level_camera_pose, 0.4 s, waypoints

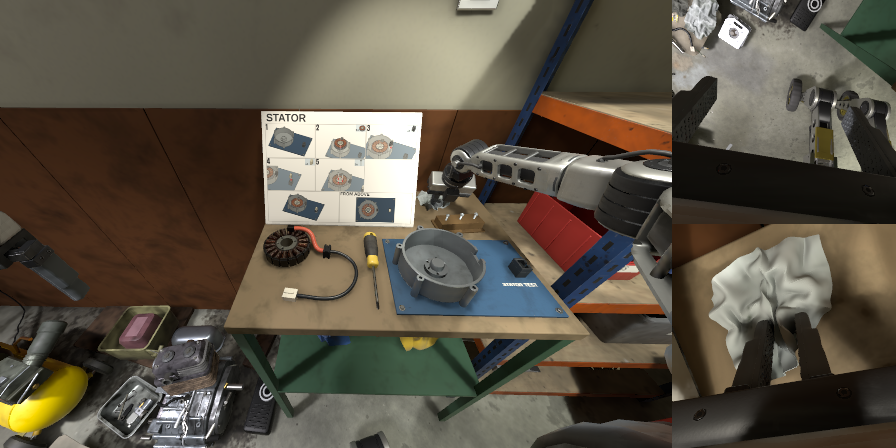R 322 401 583, 7 90 43, 98 0 -17, 21. L -413 266 161, 0 100 0, 97 0 25, 110. Base. Head -14 40. Camera 419, 0 65 76, 100 0 0
R580600396507590543598500483021 L397566290500600500597500525110 B500500500 E500500

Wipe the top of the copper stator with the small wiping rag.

R581600396507590543598500483006
